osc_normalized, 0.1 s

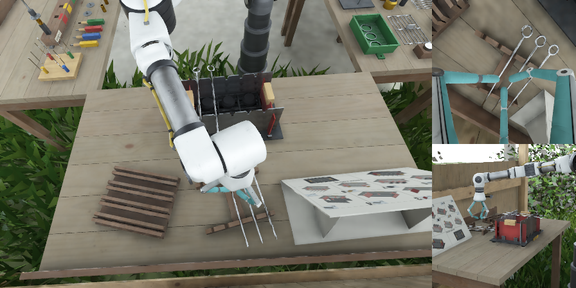R 650 -425 68, 0 0 -100, 14 99 0, 22, tips 0 -17 168, 15 9 168, -15 9 167. Base. Camera 789 -513 697, -43 14 -89, 39 92 -4

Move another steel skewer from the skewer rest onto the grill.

[0.000, -0.003, -0.039, 0.000, 0.000, 0.000, 0.74, 0.000, 0.000, 0.000, 0.000, 0.000, 0.000, 0.000, 0.000, 0.000, 0.000, 0.000, 0.000]
